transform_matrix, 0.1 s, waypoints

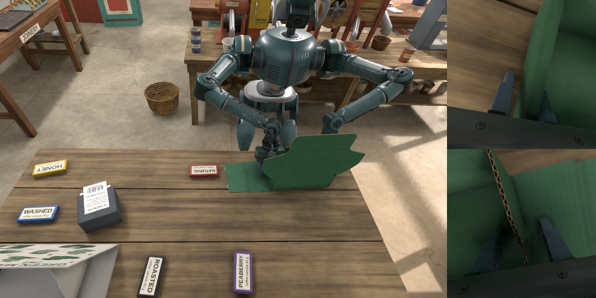R 530 -107 18, 35 3 -94, 8 -100 0, 49. L 496 137 26, 37 3 -93, 9 -100 1, 20. Base. Camera 1143 -340 828, -68 5 -73, 2 100 5
right matrix: 0.934 0.084 0.347 0.530 0.079 -0.996 0.027 -0.107 0.348 0.003 -0.937 0.018; gripper: 0.049
left matrix: 0.926 0.094 0.365 0.496 0.090 -0.996 0.029 0.137 0.366 0.007 -0.930 0.026; gripper: 0.020
base: 0.000 0.000 0.000

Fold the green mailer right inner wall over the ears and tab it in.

right matrix: 0.931 0.077 0.356 0.524 0.073 -0.997 0.025 -0.114 0.357 0.002 -0.934 0.090; gripper: 0.064
left matrix: 0.927 0.098 0.362 0.496 0.092 -0.995 0.033 0.137 0.364 0.003 -0.931 0.023; gripper: 0.000
